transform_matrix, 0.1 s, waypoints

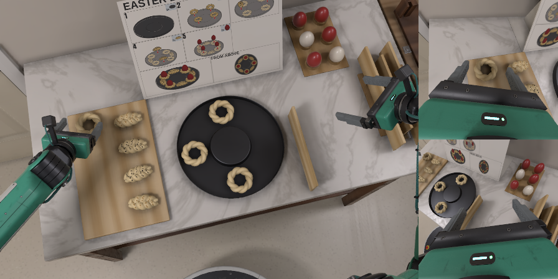R 456 -547 209, 66 32 -68, 44 -90 0, 110. L 738 86 83, 65 -41 -64, -54 -84 0, 88. Base. Camera 227 -62 1149, 29 -13 -95, -43 -90 -1
right matrix: 0.610 0.435 0.662 0.456 0.293 -0.900 0.322 -0.547 0.736 -0.003 -0.677 0.209; gripper: 0.110
left matrix: 0.543 -0.535 0.647 0.738 -0.343 -0.845 -0.410 0.086 0.766 0.001 -0.643 0.083; gripper: 0.088
base: 0.000 0.000 0.000

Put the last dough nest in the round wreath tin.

right matrix: 0.608 0.433 0.666 0.455 0.290 -0.901 0.322 -0.546 0.739 -0.003 -0.673 0.209
left matrix: 0.541 -0.541 0.644 0.740 -0.348 -0.841 -0.415 0.085 0.766 0.000 -0.643 0.078
